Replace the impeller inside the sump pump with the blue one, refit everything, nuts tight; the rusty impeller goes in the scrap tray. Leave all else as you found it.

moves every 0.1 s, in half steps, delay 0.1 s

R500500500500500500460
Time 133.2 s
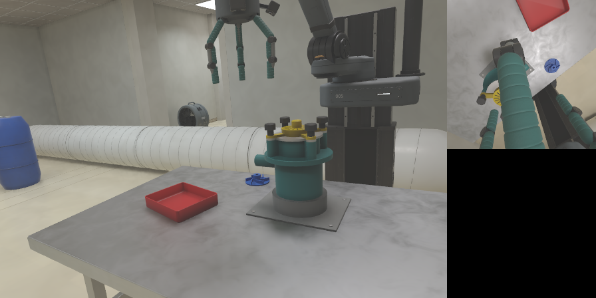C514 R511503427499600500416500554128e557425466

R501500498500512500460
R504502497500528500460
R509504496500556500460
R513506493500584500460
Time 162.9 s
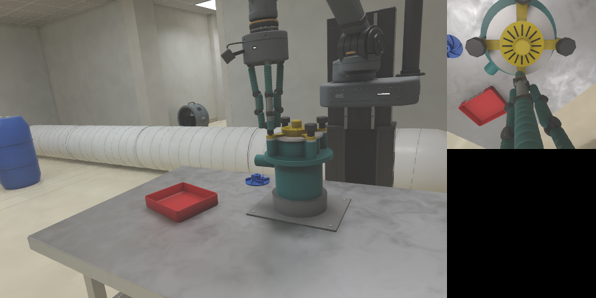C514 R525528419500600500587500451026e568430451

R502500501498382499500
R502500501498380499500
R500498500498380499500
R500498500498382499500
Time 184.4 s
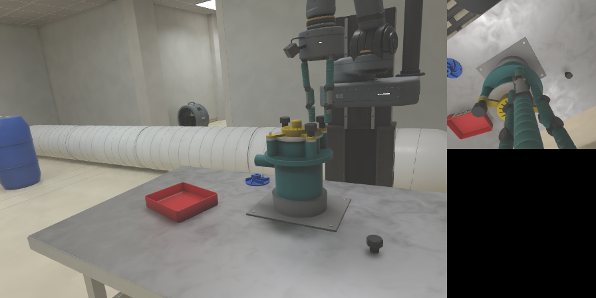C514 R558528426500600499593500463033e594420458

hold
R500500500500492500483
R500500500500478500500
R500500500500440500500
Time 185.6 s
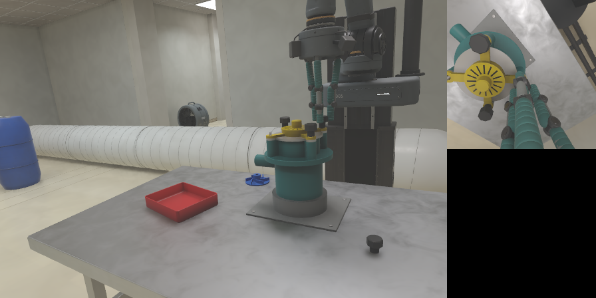C514 R558528426499600500540500592025e590418461

R502498501499382497500
R502498501499382497500
R502498501499380497500
R500498500499380497500
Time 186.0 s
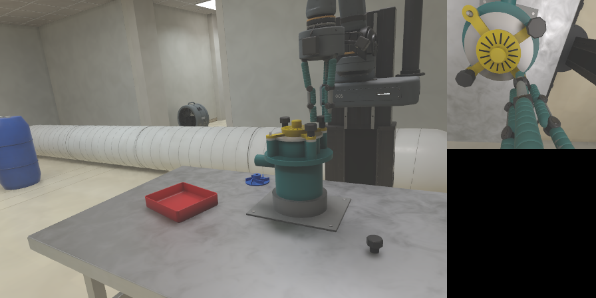C514 R558528426499600500453500589025e587418463

R500498500499382497500
R500498500501384498500
R500498500501382498500
R500498500499382497500
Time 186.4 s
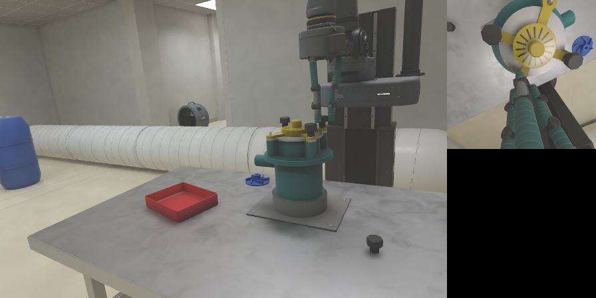C514 R558528426499600500402499518025e584418465

R500498500501380498500
R498498499501382498500
R498498499501382498500
R498498499500380500500
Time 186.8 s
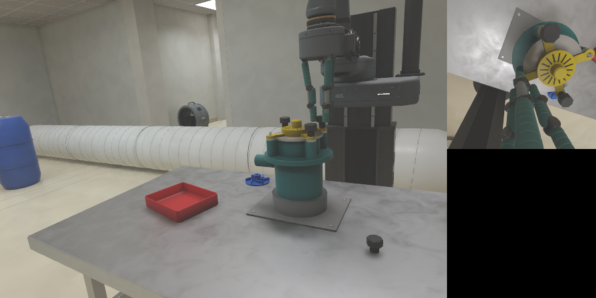C514 R558528426500600500424500435025e580418467

R498498499498386499500
R498498499499400497500
R498498499500418500500
R498498499500452500500
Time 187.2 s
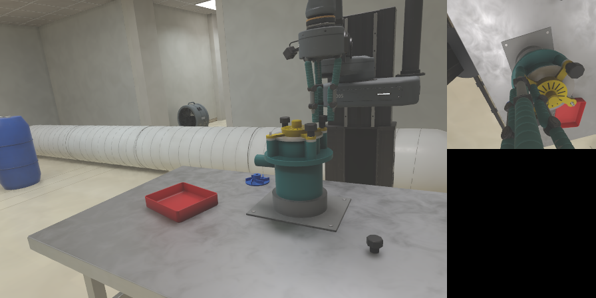C514 R558528427500600500499500400025e577418469

hold
hold
hold
R500498500500506500510
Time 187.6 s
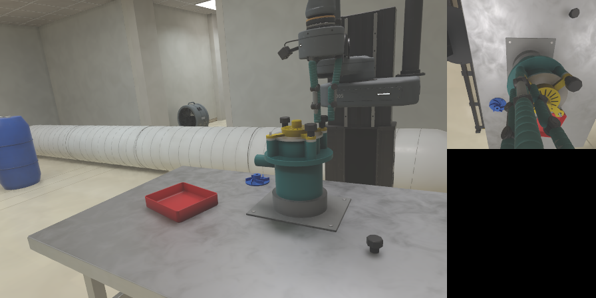C514 R558528427500600500520500402025e577418469

R500498500500520500508
R500500500500560500500
R500502500500598500500
R503500499500616500500
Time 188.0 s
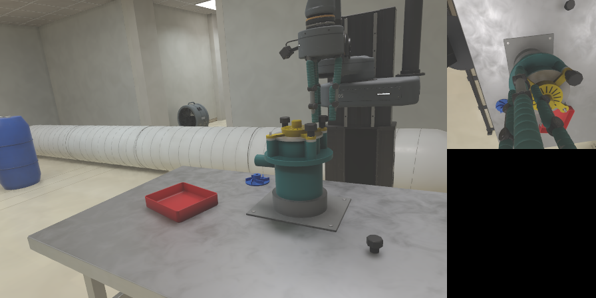C514 R558528426500600500498500400033e577418469

R502500501502618501500
R500500500502620501500e521498486
R500500500500618500500
R503500499500618500500
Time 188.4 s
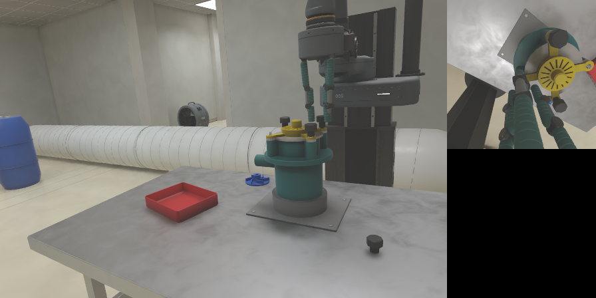C514 R558528426500600500421500438033e581418467

R502500501502618501500
R500500500502618501500
R500500500502618501500
R500500500500618500500
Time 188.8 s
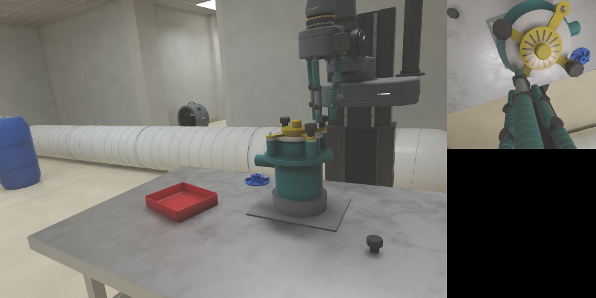C514 R558528426500600500403500523033e584418465

R500500500500618500500
R500500500502618501500
R500500500502618501500
R500500500501618503500
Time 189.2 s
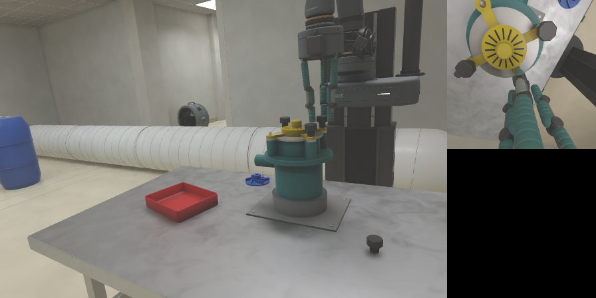C514 R558528426501600500458500591033e587418463

R500500500501618503500
R500500500500616500500
R500500500500616500500
R500500500502618501500
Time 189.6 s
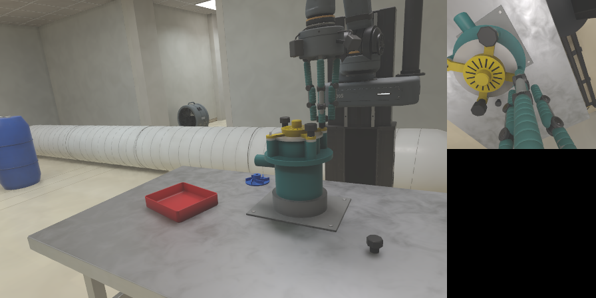C514 R558528426500600500544500590033e590418461

R501500498502618501500
R501500498502618501500
R500500500502616501500
R499500502502602501500
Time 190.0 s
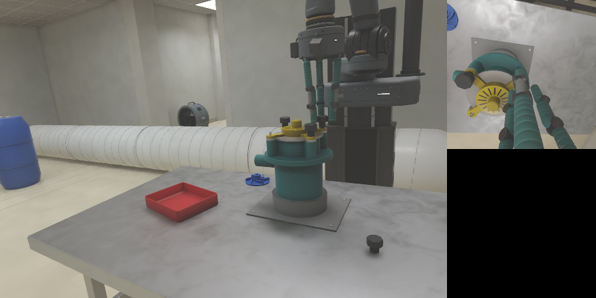C514 R558528426500600500598500521033e592419459

R500500500502582501500
R500500500500548500500
hold
R500500500500502500500
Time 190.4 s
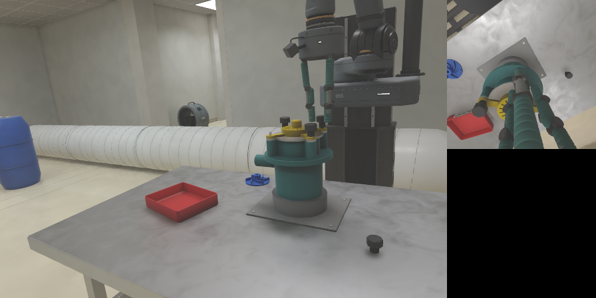C514 R558528426501600500592499462033e593420458

hold
R500500500
R500500500500498500483
R500500500500492500500
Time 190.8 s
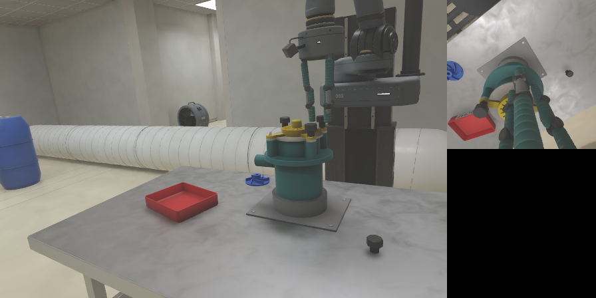C514 R558528426501600500592499461033e593420458

R500500500500480500500
R500500500500442500500
R502498501500402500500
R502498501500384500500
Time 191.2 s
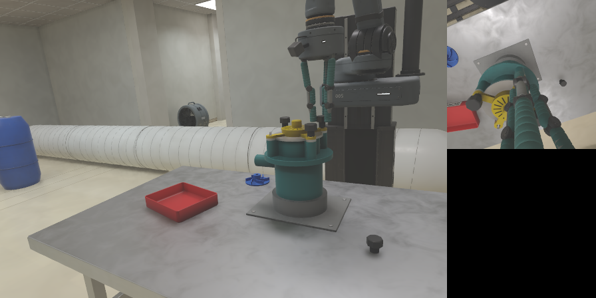C514 R558528426500600500600500503026e592419459

R502498501498382499500
R502498501498382499500
R500498500498382499500
R500498500498380499500
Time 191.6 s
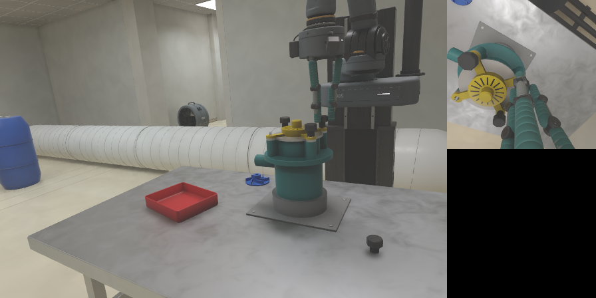C514 R558528426500600500569500573025e591419460

R500498500498382499500
R500498500498382499500
R500498500499382497500
R500498500499382497500
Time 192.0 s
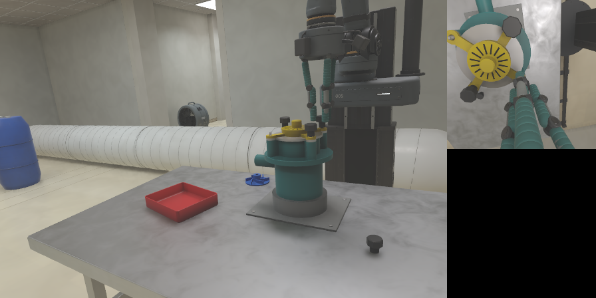C514 R558528426499600500486500599025e589418462

R500498500498382499500
R500498500498382499500
R501498498501382498500
R501498498501380498500
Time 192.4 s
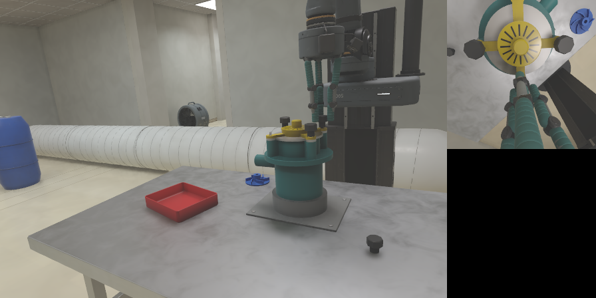C514 R558528427500600500414500551025e586418464

R501498498499380497500
R500498500499382497500
R500498500498382499500
R501498498498382499500
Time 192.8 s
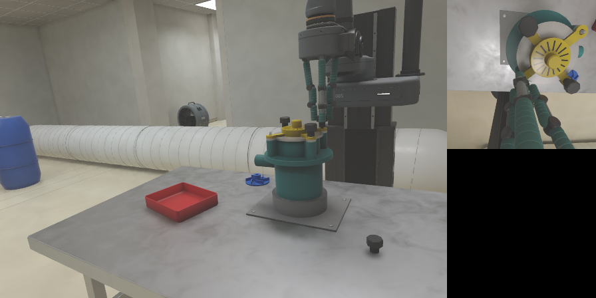C514 R558528426500600500407500464025e582418466

R501498498501382498500
R500498500501382498500
R500498500499386497500
R500498500499400497500
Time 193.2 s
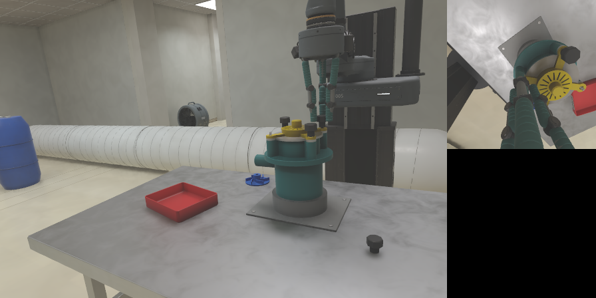C514 R558528426500600500470500405025e579418468

R500498500500420500500
R502498501500454500500
hold
R500498500500498500500
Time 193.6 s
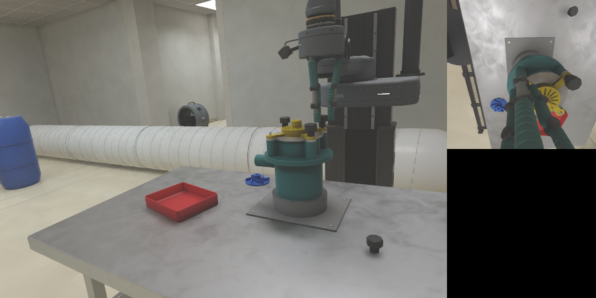C514 R558528426500600500518500402025e577418469

hold
R500498500500502500510
R500498500500506500508
R500498500500520500500
R500500500500558500500
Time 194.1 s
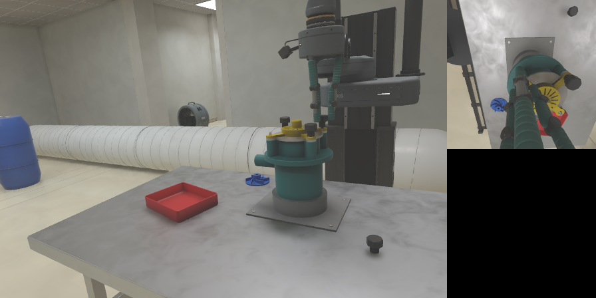C514 R558528426500600500516500401030e577418469

R502502501500598500500
R502500501500616500500
R502500501500618500500
R500500500502618501500e521500486
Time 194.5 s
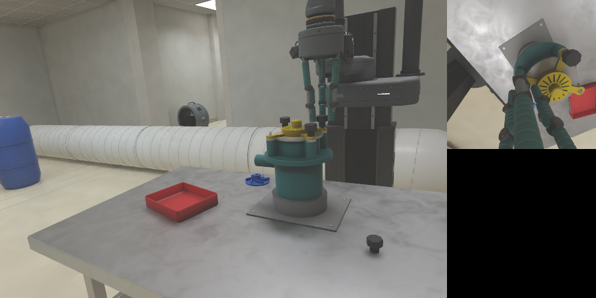C514 R558528426500600500455500411033e579418469

R500500500502618501500
R501500498502618501500
R500500500500618500500
R500500500500618500500
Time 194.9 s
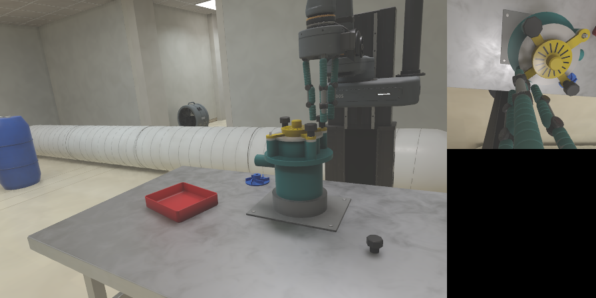C514 R558528426500600500402500480033e583418466

R500500500502618501500
R500500500502620501500
R500500500502618501500
R500500500501616503500
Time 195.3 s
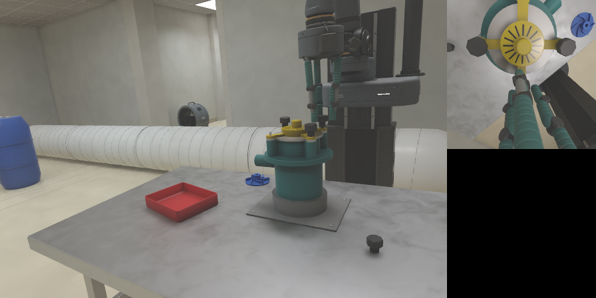C514 R558528426500600500424500565033e585418464

R500500500501618503500
R502500501500618500500
R500500500500618500500
R500500500502618501500
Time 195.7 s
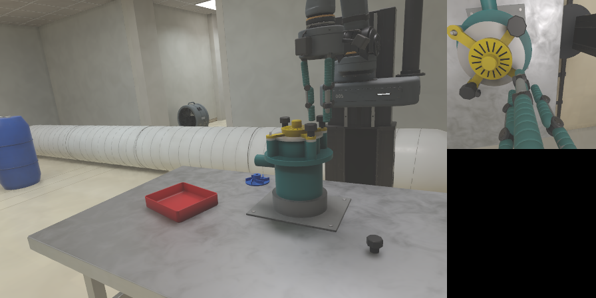C514 R558528426500600500502500600033e589418462

R500500500502618501500
R500500500502618501500
R500500500502618501500
R500500500501618503500
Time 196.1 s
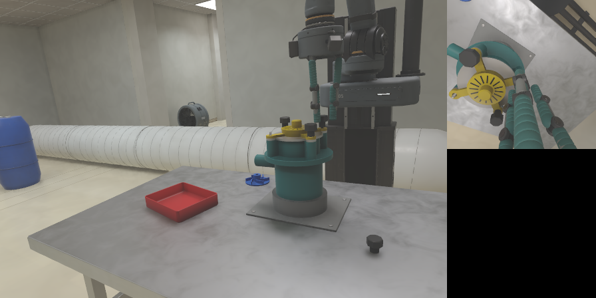C514 R558528426501600500579499561033e591419460

R500500500501616503500
R500500500502600501500
R500500500500578500500
R500500500500544500500
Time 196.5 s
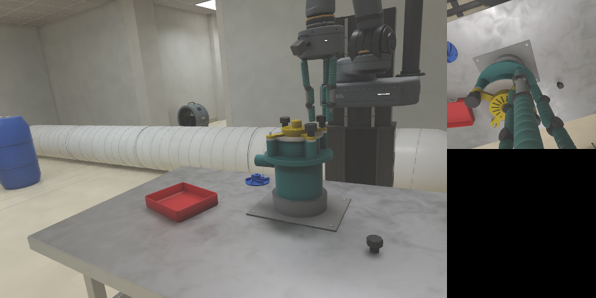C514 R558528426500600500598500481033e593420459

R500500500500516500500
R500500500
hold
R500500500500498500483
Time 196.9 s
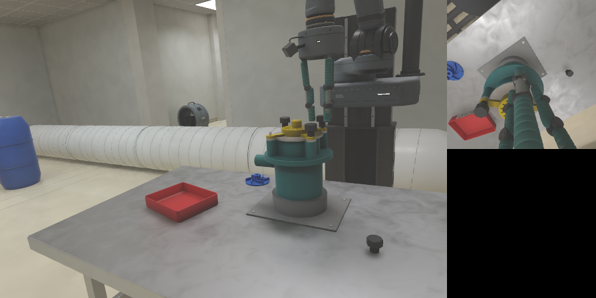C514 R558528426500600500592500461033e594420459

R500500500500492500500
R500500500500480500500
R500500500500440500500
R500500500500402500500
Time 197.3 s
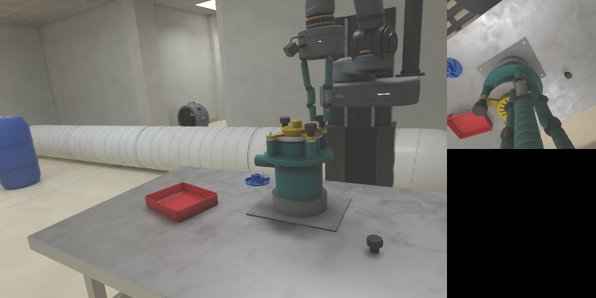C514 R558528427500600500595500468026e593420459

R501500498500384500500
R501500498498382499500
R501500498498382499500
R501500498498382499500
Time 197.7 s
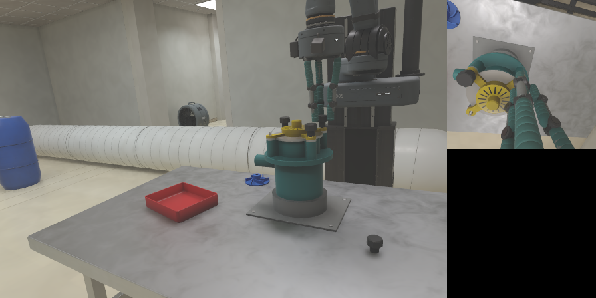C514 R558528427500600500589500546025e592419460

R501500498498382499500
R501500498498382499500
R501500498499382497500
R501500498499382497500
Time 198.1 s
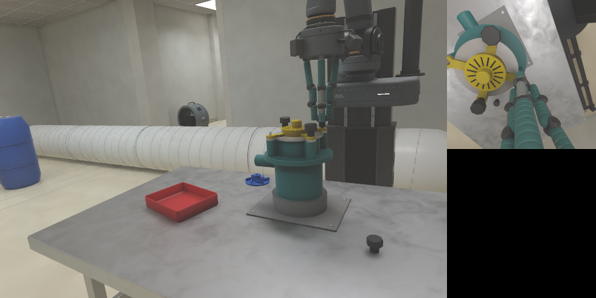C514 R558528427499600500519500598025e590418461

R503500499499382497500
R503500499499382497500
R502500501499382497500
R502500501499380497500
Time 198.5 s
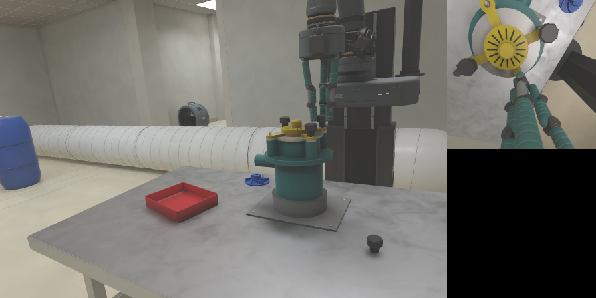C514 R558528426499600500435499576025e587418464

R502500501501382498500
R502500501501382498500
R502500501501382498500
R500500500501380498500
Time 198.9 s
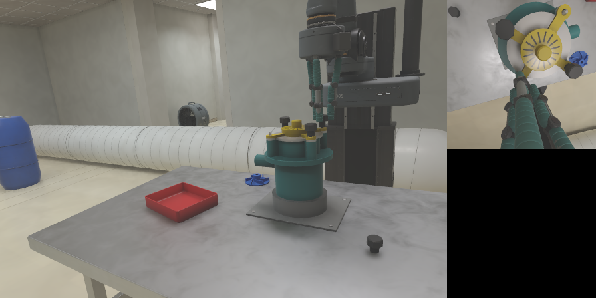C514 R558528426499600499400499497025e584418466

R500500500501382498500
R500500500501382498500
R500500500501382498500
R500498500501384498500
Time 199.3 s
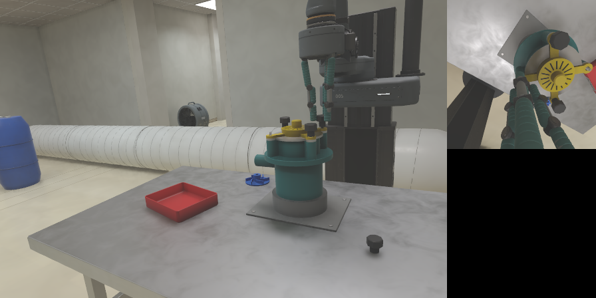C514 R558528426500600499440499420025e580418468

R499496502500400500500
R499496502500420500500
R500498500500454500500
hold
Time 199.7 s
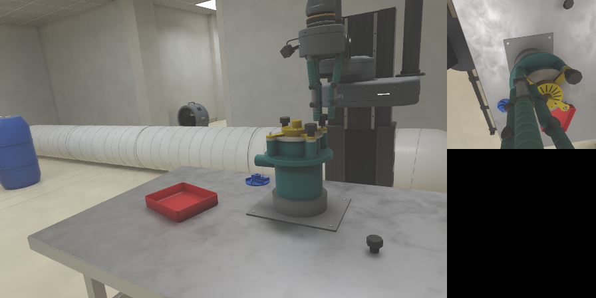C514 R558527426500600500511500401025e577418470

R498500499500498500500
hold
hold
R500488500500516500500
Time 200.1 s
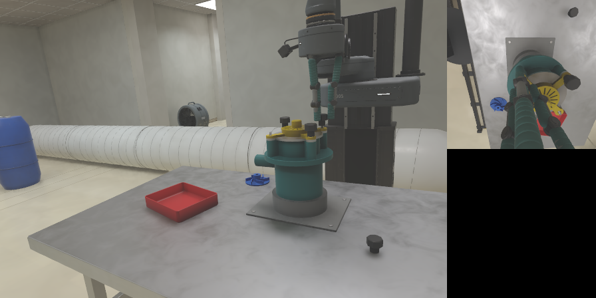C514 R558527426500600500518500402025e577418470

R504476497500532500500
R521470490500556500500
R541476480500576500500
R563506467502586501500
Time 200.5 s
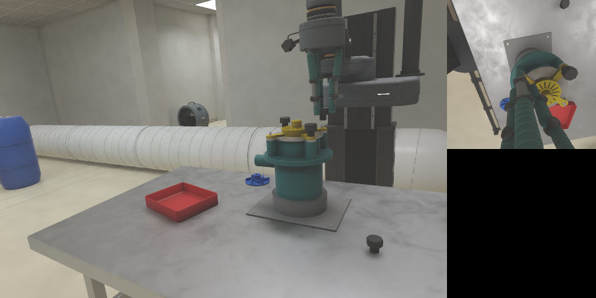C514 R560523426500600500494500400025e579417471

R578542460502588501500e546504443
R578570460500590500500
R569584465499590502500
R556594472499592502500
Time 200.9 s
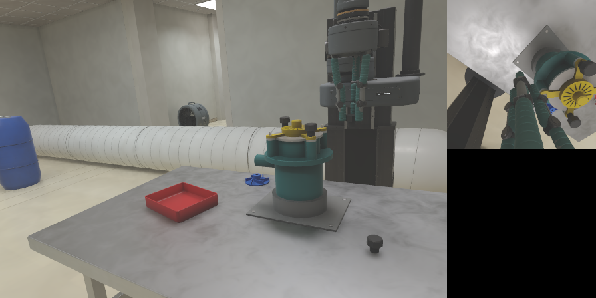C514 R575530418500600500434500425025e589418460

R548600475497592501500
R539604479497590501500
R529608486497590501500
R521608490497590501500
